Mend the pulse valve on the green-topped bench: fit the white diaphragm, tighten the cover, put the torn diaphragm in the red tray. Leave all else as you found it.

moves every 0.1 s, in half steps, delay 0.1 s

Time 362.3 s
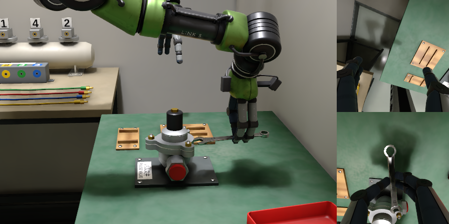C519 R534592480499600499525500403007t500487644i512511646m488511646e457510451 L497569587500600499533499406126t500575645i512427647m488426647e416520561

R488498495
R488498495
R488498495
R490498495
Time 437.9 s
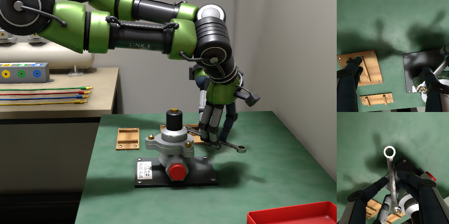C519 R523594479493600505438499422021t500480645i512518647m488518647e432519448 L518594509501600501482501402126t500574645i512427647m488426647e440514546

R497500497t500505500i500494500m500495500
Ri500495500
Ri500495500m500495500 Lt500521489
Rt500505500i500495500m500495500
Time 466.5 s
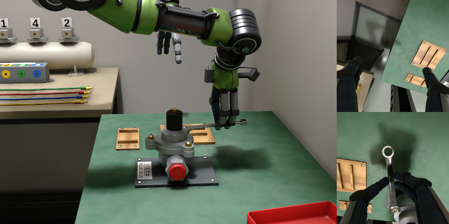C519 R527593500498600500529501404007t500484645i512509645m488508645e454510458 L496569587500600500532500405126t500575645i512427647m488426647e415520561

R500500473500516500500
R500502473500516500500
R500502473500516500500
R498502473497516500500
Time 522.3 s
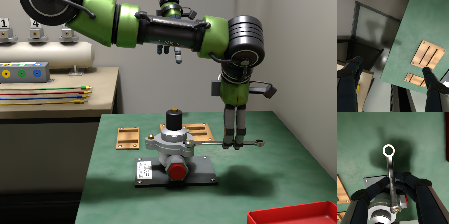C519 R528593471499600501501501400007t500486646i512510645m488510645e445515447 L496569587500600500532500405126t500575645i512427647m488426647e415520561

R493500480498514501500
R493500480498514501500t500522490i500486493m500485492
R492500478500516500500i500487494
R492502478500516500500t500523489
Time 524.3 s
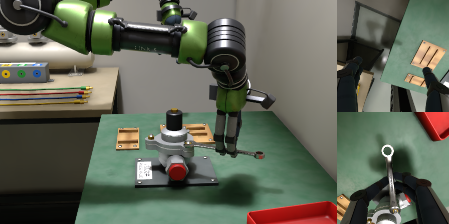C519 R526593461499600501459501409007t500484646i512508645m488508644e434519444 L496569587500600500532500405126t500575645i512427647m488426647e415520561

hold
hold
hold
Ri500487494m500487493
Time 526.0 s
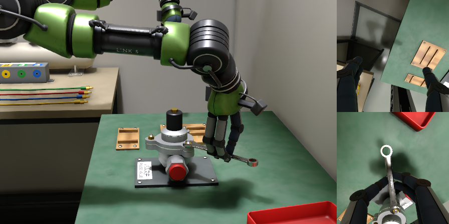C519 R523593456499600502436501423007t500484646i512508645m488508644e426520444 L497569587500600500532500405126t500575645i512427647m488426647e415520561

R477504483498514501500
R480504486
R482504489500506503500t500530484i500485492m500486493
hold
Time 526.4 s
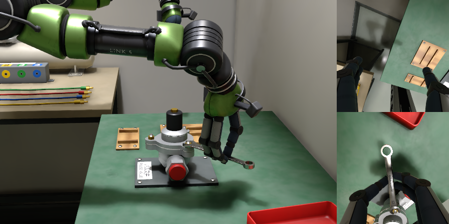C519 R522593455500600502431501428007t500483646i512507645m488508644e424520444 L496569587500600500532500405126t500575645i512427647m488426647e415520561

hold
hold
R482502489497502503500
R481502487497508503500
R477502486500512503500
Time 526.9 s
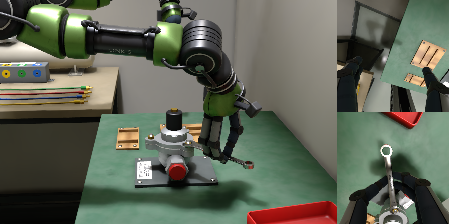C519 R522593455500600502430501429007t500483646i512507645m488507644e424521444 L497569587500600500532500405126t500575645i512427647m488426647e415520561

R477504486500514503500
R476504484500514503500
R474504485498514501500
R474504485498514501500
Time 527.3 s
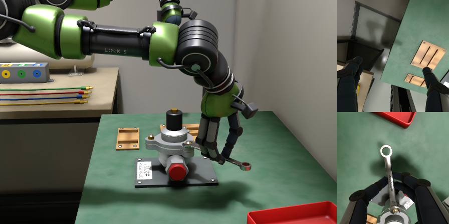C519 R520593454500600502424501435007t500483646i512507644m488507644e421521444 L497569587500600500532500405126t500575645i512427647m488426647e415520561

R474504485500514503500
R473504484500514503500
R471504485500514503500
R473504487500514503500
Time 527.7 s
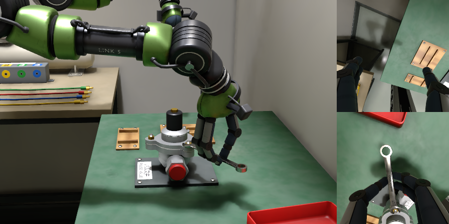C519 R519593453500600502419501441007t500483646i512507644m488507644e418521444 L497569587500600500532500405126t500575645i512427647m488426647e415520561

R471504488498514504500
R470506487498516504500
R470504487498516504500
R472504490500512503500
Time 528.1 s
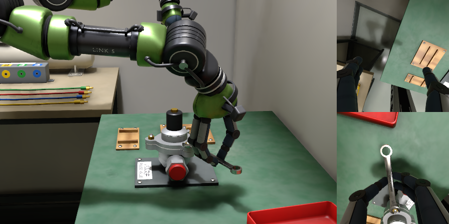C519 R517593451500600502414501448007t500482646i512506644m488507644e416521444 L497569587500600500532500405126t500575645i512427647m488426647e415520561

hold
hold
hold
R486504496498496504500
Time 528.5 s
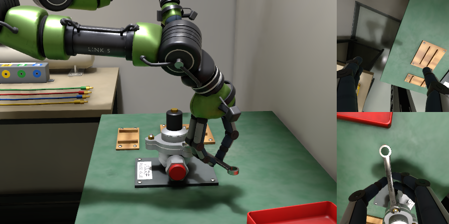C519 R516593451500600502412501452007t500482646i512506644m488507644e415521444 L497569587500600500532500405126t500575645i512427647m488426647e415520561

R493504498498492504500
R498502501500488503500
R504500505500486503500
R509498508500486503500
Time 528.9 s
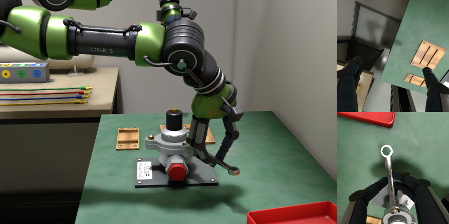C519 R517593452499600502415501447007t500483645i512508644m488508644e417521444 L496569587500600500532500405126t500575645i512427647m488426647e415520561

R511498509498488501500i500483492m500485493
R509498508500492500500t500528486i500481491m500483492
hold
R503496500t500526487i500479489m500481490
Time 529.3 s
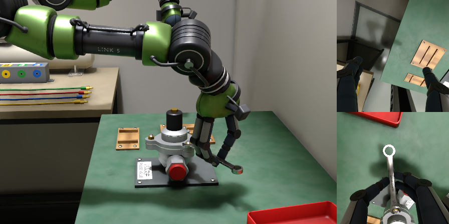C519 R519593453499600501418500443007t500486645i512510645m488510645e420521444 L496569586500600500532500405126t500575645i512427647m488426647e415520561

R503496497
R506496492
R511496488
R517496483
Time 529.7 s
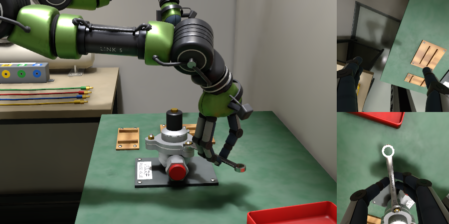C519 R520593452499600502418500442007t500486645i512510645m488510645e421521444 L496569587500600500532500405126t500575645i512427647m488426647e415520561

R523496480
R523490480
R518484484
R511474488
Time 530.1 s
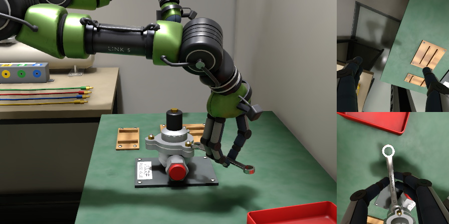C519 R524592449499600502418500443007t500486645i512510645m488510645e425520444 L496569587500600500532500405126t500575645i512427647m488426647e415520561

R509466495500496500500
R516470515500484500500
R530482538500470500500t500525488i500479489m500480489
R549492566500450500500
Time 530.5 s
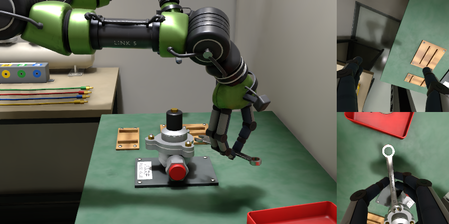C519 R527587451499600501423500436007t500486645i512510645m488510645e428520444 L496568587500600500532500405126t500575645i512427647m488426647e415520561

R566496588500436500500
R572496601500426500500
R570496608502422499500
R553498616502422499500
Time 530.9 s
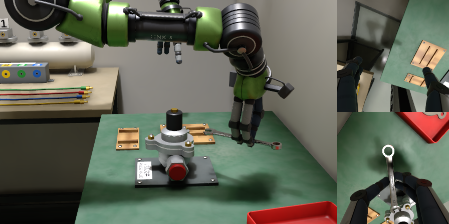C519 R539587467498600500454499411007t500485645i512509645m488510645e446515446 L497569587500600500532500405126t500575645i512427647m488426647e415520561

R531498624503422500500
R509500632503422500500
R496500639502422499500
R485502641503422492500
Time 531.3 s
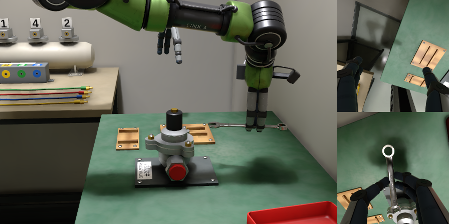C519 R542588489498600500499500400007t500485645i512509645m488510645e462506455 L496569587500600500532500405126t500575645i512427647m488426647e415520561

R476502637504422486500
R453504629505424488500
R429504620503426492500
R410506613502428496500
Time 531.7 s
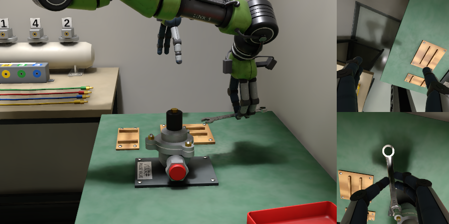C519 R536589512504600502543500410007t500485645i512509645m488510645e465502465 L496569587500600500532500405126t500575645i512427647m488426647e415520561

R400506608499428498500
R395506602499428498500
R391508594497430500500
R380514570494434505500
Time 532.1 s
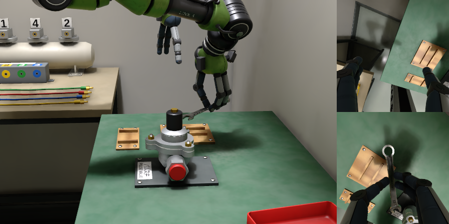C519 R518590530505600503577498436007t500485645i512509645m488510645e460502474 L496569587500600500532500405126t500575645i512427647m488426647e415520561

R368520543491438511500
R360526521491440511500t500524488m500480489
R355528510495442507500
R354530505498444504500
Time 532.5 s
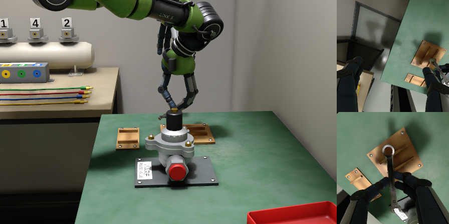C519 R495594536500600499595500467007t500485645i512509645m488509645e451506478 L496569587500600500532500405126t500575645i512427647m488426647e415520561

R354530503500444500500i500478488
R365532503500448500500
R382536502500454500500
R422536502501470502500
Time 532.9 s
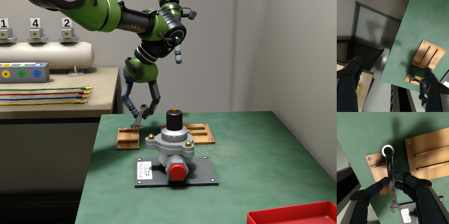C519 R472600536500600499600500498007t500485645i512509645m488509645e437512475 L496569587500600500532500405126t500575645i512427647m488426647e415520561

R457536500
R486532499
R496524498500498500500
R499514498
